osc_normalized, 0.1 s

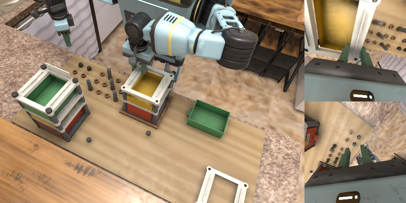R 334 -278 197, 0 0 -100, -70 -71 0, 31. L 328 63 185, 0 0 -100, 2 -100 0, 31. Base. Camera 851 343 845, -52 -21 -83, -44 90 5

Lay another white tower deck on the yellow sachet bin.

[0.000, 0.000, 0.000, 0.000, 0.000, 0.000, 0.44, -0.001, 0.000, -0.011, 0.000, 0.000, 0.000, 1.00, 0.000, 0.000, 0.000]
